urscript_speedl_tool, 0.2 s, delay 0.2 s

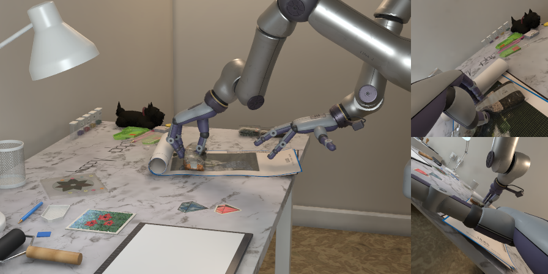R 231 532 1703, -34 94 2, -94 -34 6, 106, tips 134 1 35, 28 115 137, 6 158 122, -21 151 116. L -46 513 1728, -9 100 3, 97 9 -21, 23, tips 17 -28 138, 24 -66 138, 6 -67 138, -13 -62 134. Camera 1284, 0 26 96, 100 0 0

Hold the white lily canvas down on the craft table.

speedl(in_tool([0.000, 0.000, 0.000, 0.00, 0.00, 0.00]), a=5) # right
rq_move(0) # right
set_thumb([0.000, 0.000, 0.000]) # right
set_index([0.000, 0.000, 0.000]) # right
set_middle([0.000, 0.000, 0.000]) # right
set_ring([0.000, 0.000, 0.000]) # right
speedl(in_tool([0.001, 0.000, 0.012, 0.00, 0.00, 0.00]), a=5) # left
rq_move(236) # left
set_thumb([0.000, 0.000, 0.000]) # left
set_index([0.000, 0.000, 0.000]) # left
set_middle([0.000, 0.000, 0.000]) # left
set_ring([0.000, 0.000, 0.000]) # left
